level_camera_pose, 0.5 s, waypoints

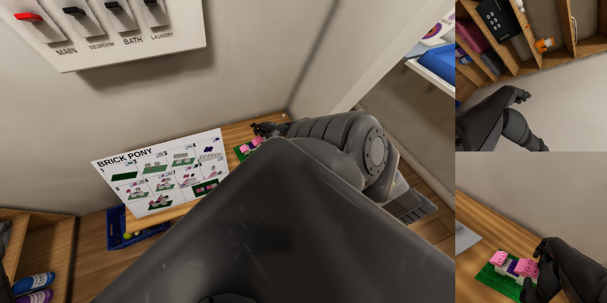R 150 616 390, -28 95 -11, -45 -3 89, 27, tips 17 18 107, 16 76 107, 6 44 74, -10 40 66, -22 39 59. L -634 309 79, -52 -14 84, 81 -40 44, 96, tips 15 12 123, 21 -106 124, 4 -106 125, -13 -107 122, -28 -104 102. Base. Head -44 62. Camera 1437, 0 88 47, 100 0 0
R537654347472595489455497589027t500500500i500500500m500500500r500500500l500500500 L342577270448486584581460544096t500500500i500500500m500500500r500500500l500500500 B500500500 E500500

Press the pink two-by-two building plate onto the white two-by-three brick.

R537650347473596489456498590027t500499500i501500500 L342577270448487584581460544096 E501500
